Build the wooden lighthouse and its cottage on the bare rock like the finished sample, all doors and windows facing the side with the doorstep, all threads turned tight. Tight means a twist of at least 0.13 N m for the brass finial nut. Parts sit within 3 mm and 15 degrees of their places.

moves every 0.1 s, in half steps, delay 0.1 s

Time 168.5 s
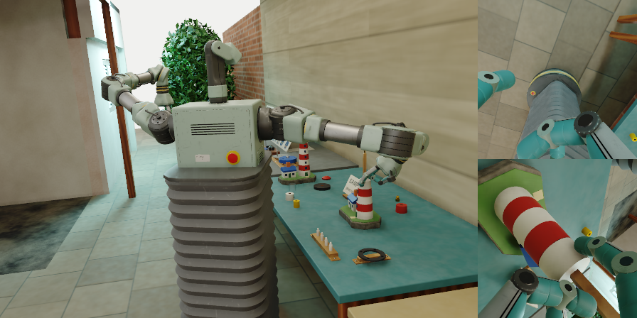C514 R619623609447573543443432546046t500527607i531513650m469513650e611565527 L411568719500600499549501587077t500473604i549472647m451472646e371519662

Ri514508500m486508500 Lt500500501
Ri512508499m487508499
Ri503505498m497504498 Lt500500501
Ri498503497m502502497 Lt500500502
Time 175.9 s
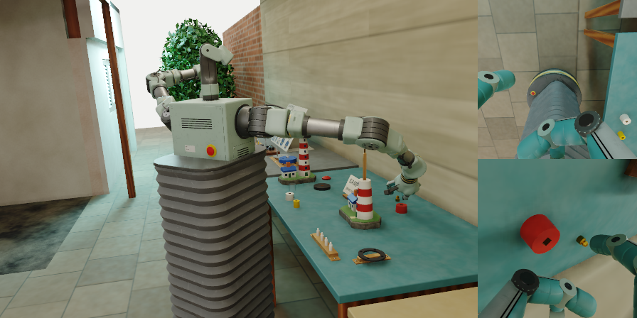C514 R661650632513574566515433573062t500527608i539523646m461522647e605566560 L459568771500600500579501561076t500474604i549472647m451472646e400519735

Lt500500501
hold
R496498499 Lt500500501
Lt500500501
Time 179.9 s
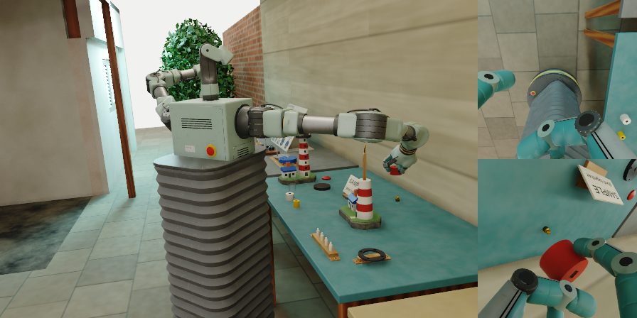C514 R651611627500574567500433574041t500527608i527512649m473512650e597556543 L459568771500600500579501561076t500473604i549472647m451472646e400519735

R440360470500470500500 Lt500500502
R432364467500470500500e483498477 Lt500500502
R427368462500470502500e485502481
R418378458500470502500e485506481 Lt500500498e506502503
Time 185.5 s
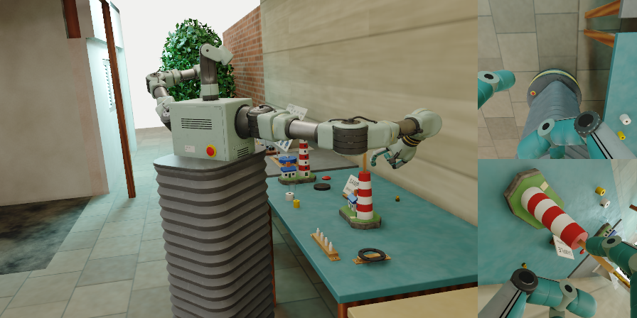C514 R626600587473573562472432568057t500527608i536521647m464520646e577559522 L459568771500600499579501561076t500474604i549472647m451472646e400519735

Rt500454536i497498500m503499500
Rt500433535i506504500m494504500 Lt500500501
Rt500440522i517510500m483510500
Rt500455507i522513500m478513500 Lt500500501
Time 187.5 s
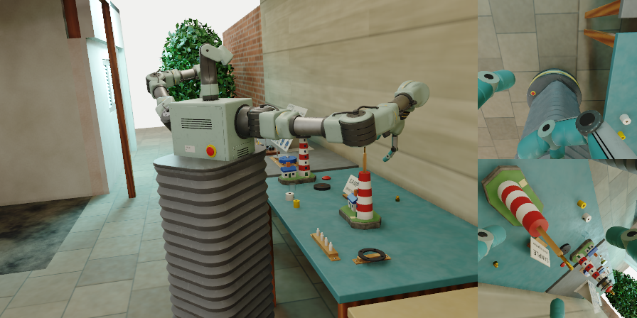C514 R617578601463580547451440564105t500436647i551529647m449530647e588552532 L459568771500600500579501561076t500474606i549472647m451472646e400519735

R429436602490460488500t500508500i490494500m510494500 Lt500500498
R425450609490460488500t500508500i489494500m510494500 Lt500500497
R423464613492460489500t500508500i489494500m510494500
R421478615492462489500t500509500i490495500m510494500e560480615
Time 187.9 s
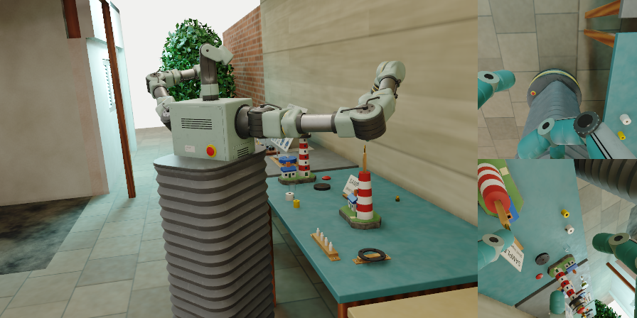C514 R603567621459587529431450552077t500447647i537521647m462522647e600550548 L459568771500600500579501561076t500474604i549472647m451472646e400519735

R420488617494464489500t500509500i496498500m504498500e553478620
R418492616494464487500t500511500i497498500m504498500e548476629
R416496616494464487500t500512500e542478643 Lt500500501
R416496618496464487500t500507498i489494497m511494497e533478649
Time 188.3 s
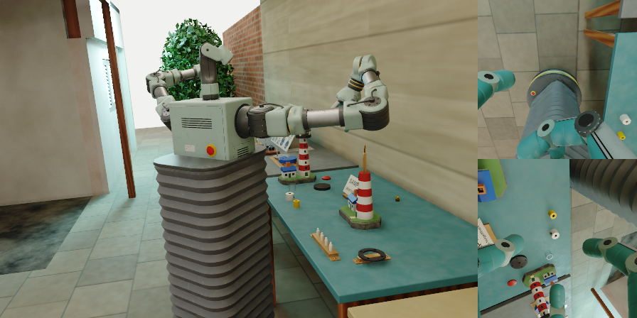C514 R591566639461590518418457539062t500458647i532519647m467519647e609547570 L459568771500600499579501561076t500474604i549472647m451472646e400519735

R418502618496464487500t500503500i499499500m502499500e522476653 Lt500500501
R420508617496462487500t500507498i493496498m507496498 Lt500500502
R421520611498462486500t500502500i504502501m496502501 Lt500500502
R424536605499460484500 Lt500500501
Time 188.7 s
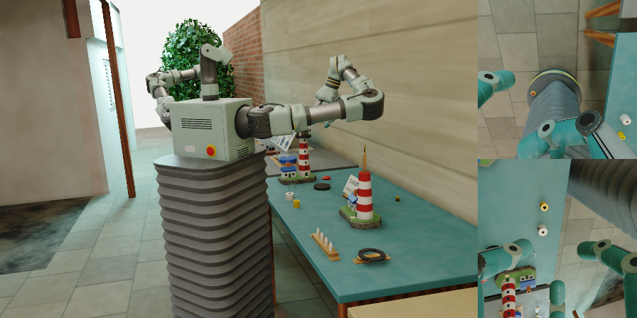C514 R575568662467594505408466517046t500467645i526515645m474515645e611542597 L459568772500600499579501561076t500474606i549472647m451472646e400519735

R430554596501458484500t500498501 Lt500500498
R437572589501458484500 Lt500500497
R445588576503458484500
R453604563503460482500
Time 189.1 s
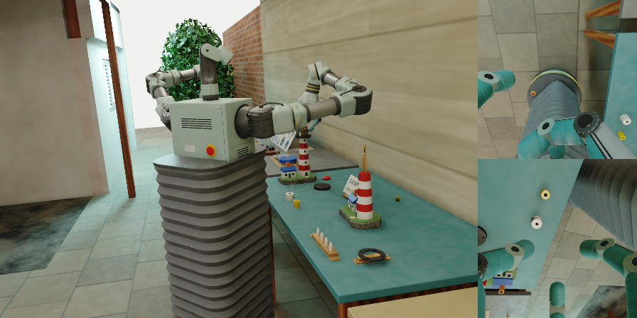C514 R565578676475597498403475496054t500465646i530517646m470518646e607544619 L459568772500600499579501561076t500474604i549472647m451472646e400519735

R461616550505460483500
R469626540505462485500 Lt500500501
R474630532506464487500
R477632527506464487500 Lt500500501
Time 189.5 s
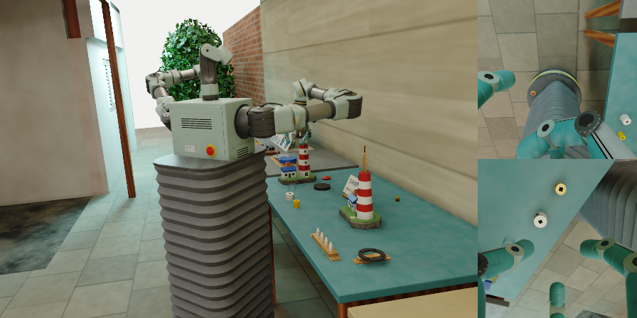C514 R558602687486599495406485470054t500465646i530517646m469518646e604553631 L459568772500600499579501561077t500473604i549472647m451472646e399519735

R479634527508464487500 Lt500500501
R479634527508464487500 Lt500500502
R480634525508466487500 Lt500500502
R480634523508466487500
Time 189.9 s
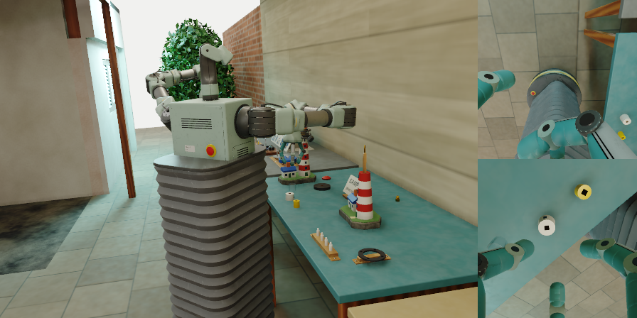C514 R555623691494600496413493452054t500465646i530517646m469518646e600564637 L459568772500600499579501561076t500473606i549472647m451472646e399519735

R483626519508472489500 Lt500500498
R488610512507482493500
R495580505505490497500
R498544498
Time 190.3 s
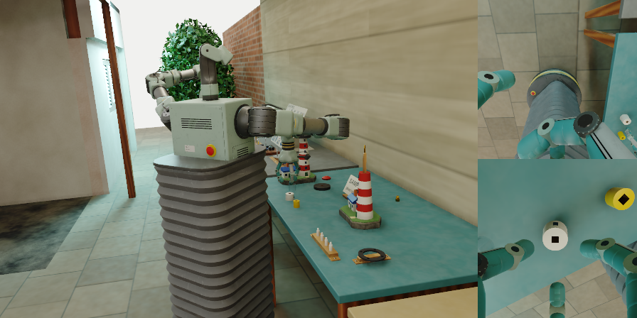C514 R552644695500600499421500439054t500465646i530517646m469518646e596576641 L459568772500600499579501561077t500473605i549472647m451472646e399519735

hold
hold
Lt500500501
hold
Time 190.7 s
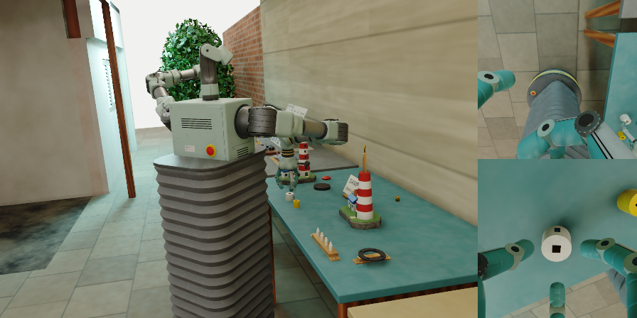C514 R552648695500600500422500438054t500465646i530517646m469518646e595577640 L459568772500600499579501561077t500473605i549472647m451472646e399519735

Lt500500501
Lt500500502
R505496497 Lt500500502
Lt500500501
Lt500500497
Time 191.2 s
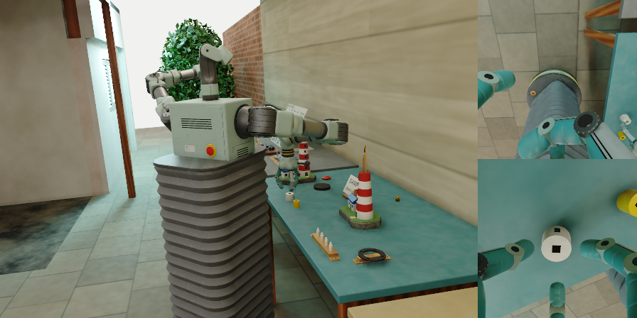C514 R553648695500600500422500438054t500465646i530517646m469518646e595577640 L459568772500600499579501561077t500473607i549472647m451472646e400519735

hold
hold
Lt500501499
R500502498
R500518498
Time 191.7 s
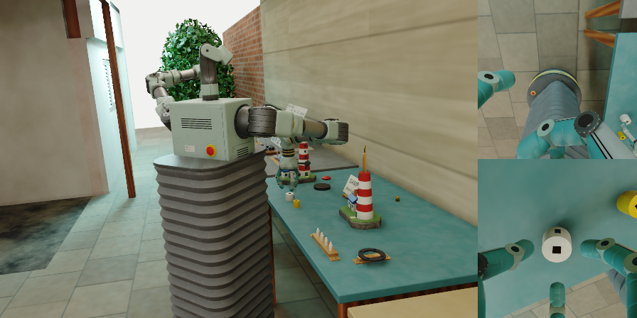C514 R553648695500600500422500438054t500465646i530517646m469518646e595577640 L459568772500600499579501561076t500474603i549472647m451472646e400519735

R498538498 Lt500500501
R499546496
R499544496 Lt500499501
R500526498 Lt500499502
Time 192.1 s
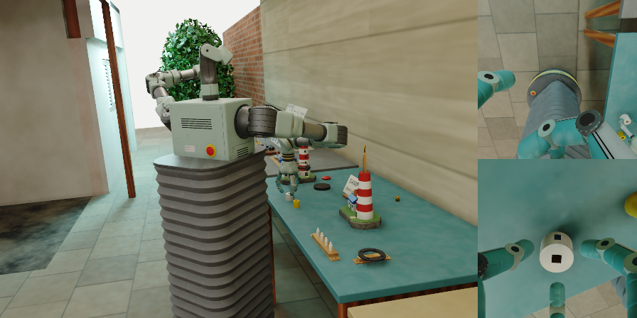C514 R553655695500600500422500438054t500465646i530517646m469518646e594581640 L459568772500600499579501561076t500474604i549472647m451472646e400519735

R500512498
Lt500500501
Lt500501498
Lt500501497
Rt500504500i497498500m503498500
Rt500505500i496498500m504498500
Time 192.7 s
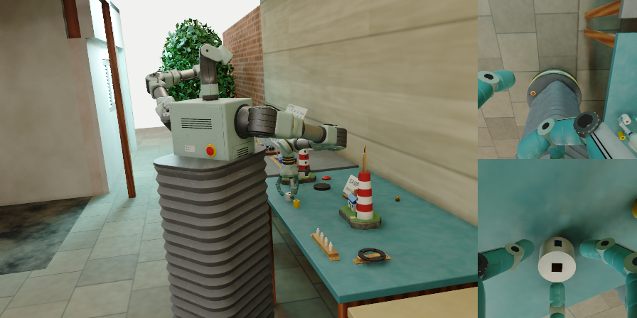C514 R553657695500600500422500438053t500465646i530517646m470517646e594583640 L459568772500600499579501561076t500474603i549472647m451472646e400519735

hold
Rt500505500i496498500m504498500
Rt500504500i496498500m504498500 Lt500500501
Rt500505500i496498500m504498500
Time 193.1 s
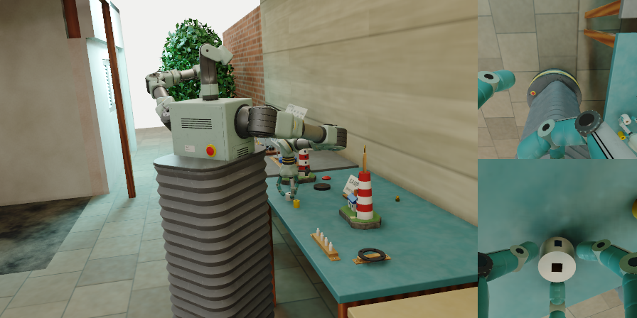C514 R553657695500600500422500438041t500472646i525514646m475515646e594582640 L459568772500600499579501561076t500474603i549472647m451472646e400519735

Rt500504500i496498500m504498500 Lt500500502
Rt500504500i496498500m504498500
Rt500499500i496498500m499500500 Lt500499502
Rt500502499i497498499m503498499
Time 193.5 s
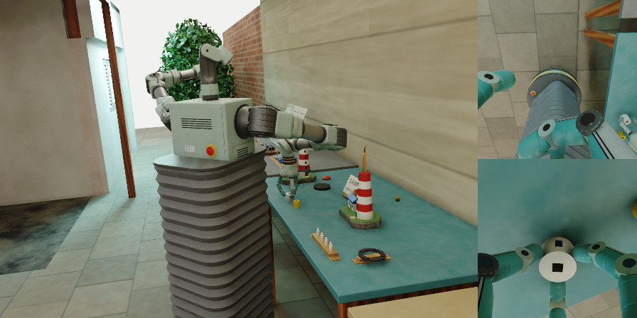C514 R553657695500600500422500438036t500475647i522513647m477514647e594582640 L459568772500600499579501561076t500474605i549472647m451472646e400519735

Rt500507497i492495496m508495496 Lt500500498
Rt500509497i492495496m511494496
R498494498
R498468498m509495497
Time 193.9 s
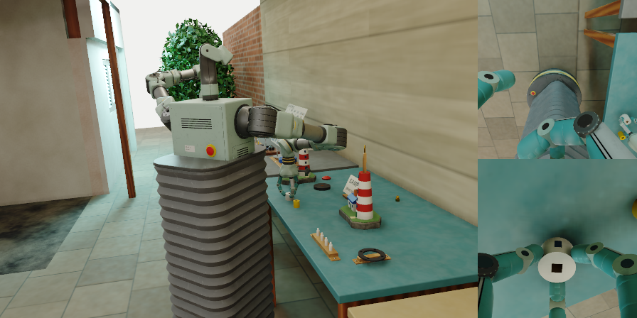C514 R553657695500600500422500438033t500476646i521512646m478513646e594582640 L459568772500600499579501561076t500474604i549472647m451472646e400519735

R498438498m509494497
R500406498m509494496
R501398496 Lt500500501
R501422496t500508497i491495496m510493496
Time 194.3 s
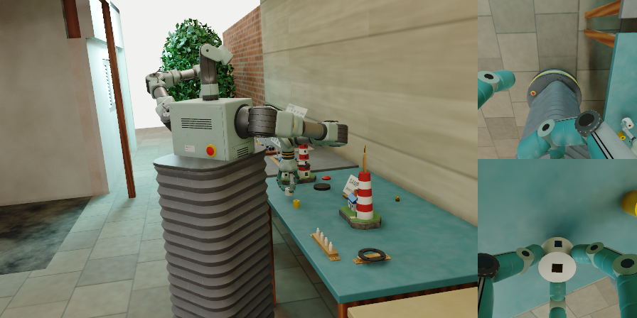C514 R553644695500600500422500438033t500476646i521512646m478513646e596574640 L459568772500600499579501561076t500474604i549472647m451472646e400519735

R501458496i490495496 Lt500500502
Rt500509497
Ri490494496m511493495 Lt500500502
hold
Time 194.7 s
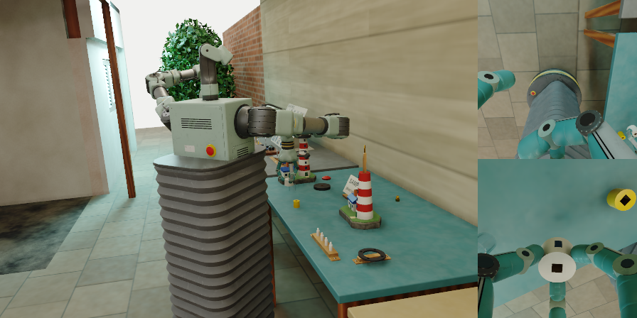C514 R553639695500600500422500438033t500476646i521512646m478513646e597571641 L459568772500600499579501561076t500474606i549472647m451472646e400519735

Ri490494495 Lt500500498 B500501499
Rt500510496i489494495m512492495 Lt500500497 B503504492
B509511480
B516519465
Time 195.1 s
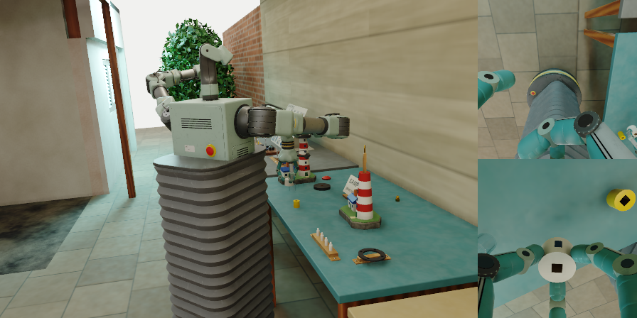C514 R553639694500600500421500439033t500476646i521512646m478513646e597571640 L461567772500600500580500560076t500474604i549472647m451472646e402519739

Ri489493495m513492494 B523526451
B528532439
Lt500500501 B532536431
B534538427
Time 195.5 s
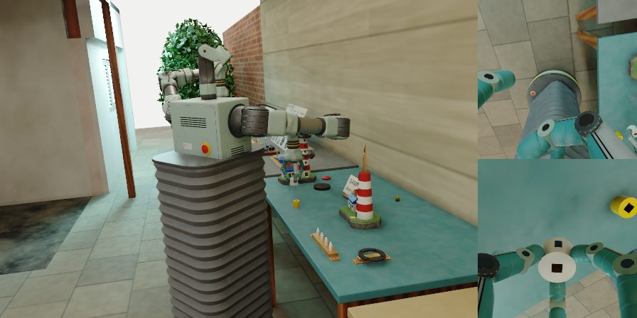C514 R562639696500600500412500452033t500476646i521512646m478513646e595571635 L482568788500600499588501547076t500474604i549472647m451472646e421519765

Lt500500502 B534538426
B533537428
Lt500500502 B531535433
B527531441
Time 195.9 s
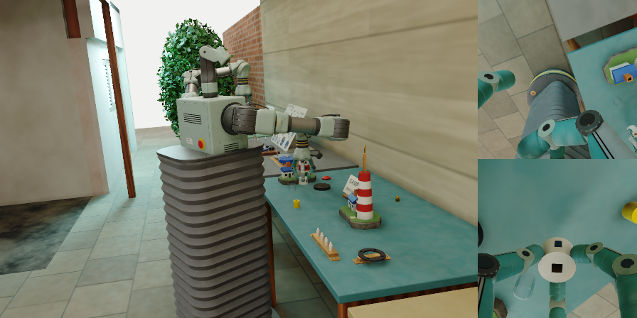C514 R572639696500600500404500472033t500476646i521512646m478513646e593571629 L514568803499600499596501527076t500474606i549472647m451472646e449519793

Lt500500498 B521525453
Lt500500497 B515517467
B508509482
hold
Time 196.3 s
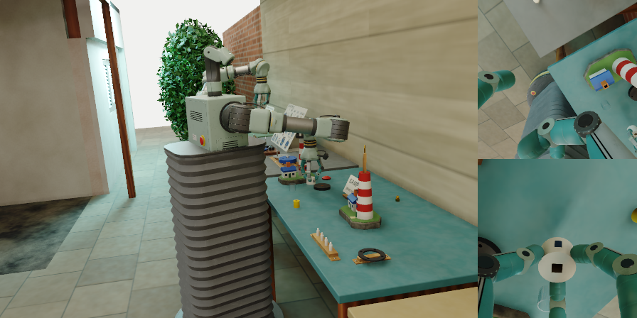C514 R579639696500600499401500484033t500476646i521512646m478513646e591571625 L535568809499600499599501515076t500474604i549472647m451472646e465519805

hold
hold
Rm512491494 Lt500500501
hold
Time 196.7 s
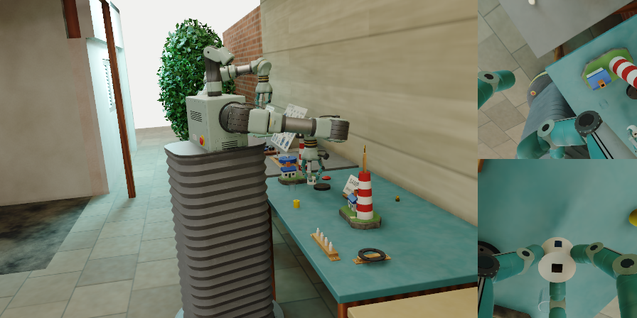C514 R579639694500600500401500484033t500476646i521512646m478513646e591571626 L534567807500600500599500514076t500474603i549472647m451472646e465519804

Lt500500502
Lt500500502
Lt500500502
hold
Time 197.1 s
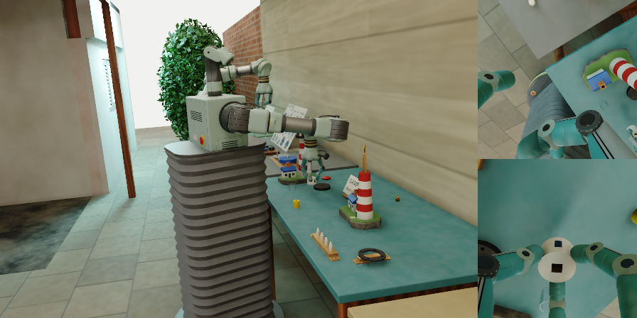C514 R579639695500600500401500484033t500476646i521512646m478513646e591571626 L535568808499600499599501514076t500474606i549472647m451472646e465519805

Lt500500498
R499498498 Lt500500497
hold
R501496496500502500500
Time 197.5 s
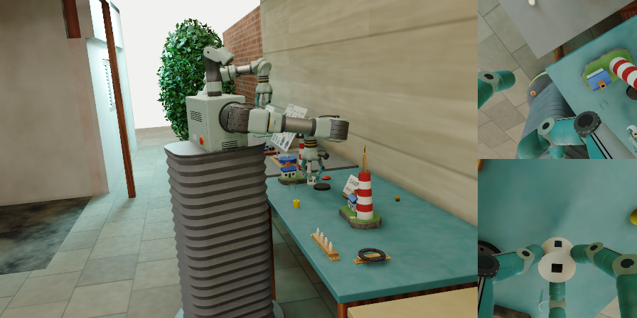C514 R579639695500600500401500484033t500476646i521512646m478513646e591571626 L535568808500600500599500514076t500474604i549472647m451472646e465519805

R505480483500512500500
R510462469500524500500 Lt500500501
R518440451500538500500
R522426439500548500500 Lt500500501
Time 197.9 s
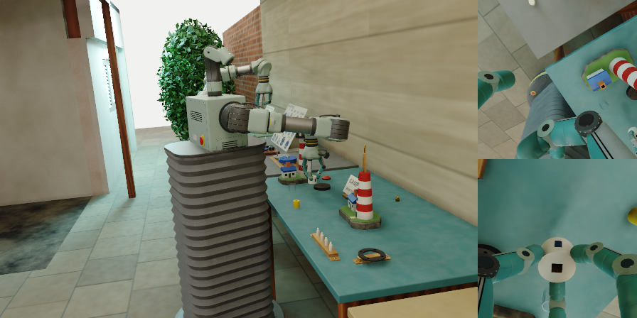C514 R581634691500600500400500496033t500476646i521512646m478513646e592569622 L535568808499600500599501514076t500474604i549472647m451472646e465519805

R528416430500556500500 Lt500500502
R527412428500558500500
R529412428500558500500 Lt500500502
R527412428500558500500
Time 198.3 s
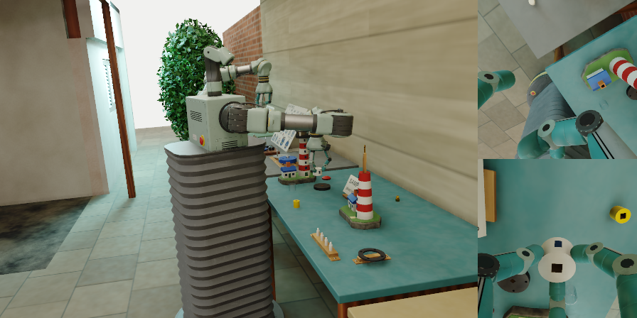C514 R586619679500600500405500530033t500476646i521512646m478513646e591561609 L535568808500600500599501514076t500474606i549472647m451472646e465519804

R529412428500560500500 Lt500500498
R527412428500558500500 Lt500500497
R527412428499558503500
R529412428498558501500
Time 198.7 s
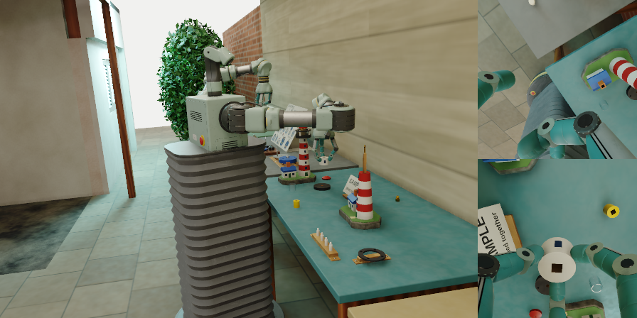C514 R591606668500600500419500558033t500476646i521512646m478513646e589554597 L535568808499600500599501514076t500473604i549472647m451472646e465519805

R531414427500560500500
R530418425500560500500
R531424421500560500500 Lt500500501
R532428418500560500500
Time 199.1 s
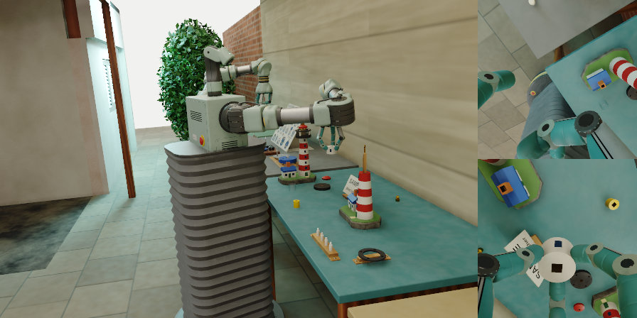C514 R596592656500600500445500583033t500476646i521512646m478513646e585546586 L535568808499600500599501514076t500473604i549472647m451472646e465519805

R533432416500560500500 Lt500500502
R534436413500560500500 Lt500500502
R535442410498560501500 Lt500500502
R538448407498560501500
